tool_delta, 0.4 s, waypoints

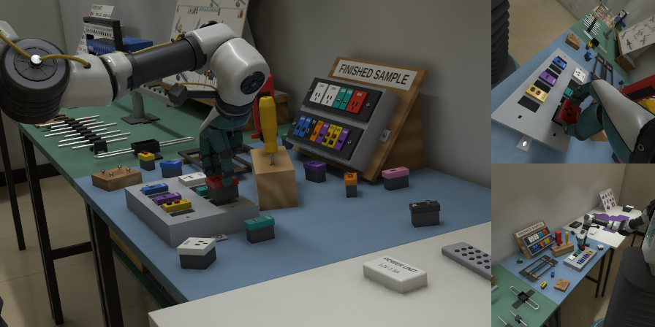R -82 371 1360, -1 100 0, -39 0 92, 40, tips 14 19 124, 23 74 125, 6 74 125, -10 43 56, -22 42 51. Base. Camera 455, -3 25 97, 99 10 0

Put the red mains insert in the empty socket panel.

R503499502500500500485t501517497i499491498m501492497r500500500l501500500 B500500500
